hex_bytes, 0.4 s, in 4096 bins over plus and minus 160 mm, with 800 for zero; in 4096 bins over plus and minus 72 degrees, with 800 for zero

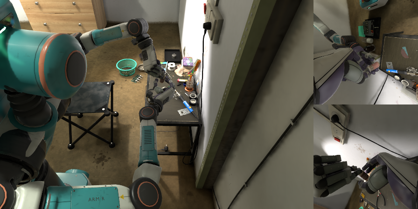R 23 597 736, -23 -6 97, 97 7 24, 32, tips 15 24 122, 24 71 123, 6 72 123, -8 31 78, -18 32 70. L 23 561 742, 73 68 9, 28 -41 87, 0, tips 15 -40 122, 15 -67 123, 7 -33 74, -8 -29 67, -17 -31 59. Camera 1223, 0 72 70, 100 0 0

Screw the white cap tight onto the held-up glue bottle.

800800800800800800B947FD82F7FE8007CB8008027C78008008008008008008008008097E784A7EC79AFEB80A7F27ED8078127FC800800800800800800800800800
